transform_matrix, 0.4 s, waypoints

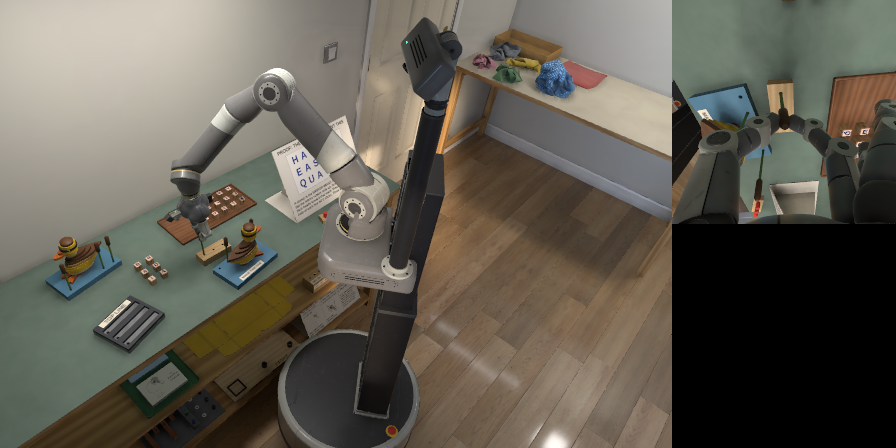R 598 -65 956, -4 -10 -99, 74 -67 4, 6, tips 0 -16 175, 30 113 167, 0 14 177, -30 113 166. Base. Camera 59 1168 2202, 5 -74 -67, -99 -14 8
matrix: 0.673 0.738 -0.035 0.598 0.733 -0.673 -0.099 -0.065 -0.097 0.041 -0.994 0.956; gripper: 0.006; thumb: 0.000 -0.016 0.175; index: 0.030 0.113 0.167; middle: 0.000 0.014 0.177; ring: -0.030 0.113 0.166
base: 0.000 0.000 0.000

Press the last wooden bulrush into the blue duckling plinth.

matrix: 0.673 0.739 -0.036 0.599 0.733 -0.673 -0.098 -0.063 -0.097 0.040 -0.995 0.965; gripper: 0.000; thumb: 0.000 0.006 0.164; index: 0.030 0.104 0.173; middle: 0.000 -0.021 0.158; ring: -0.030 0.100 0.173
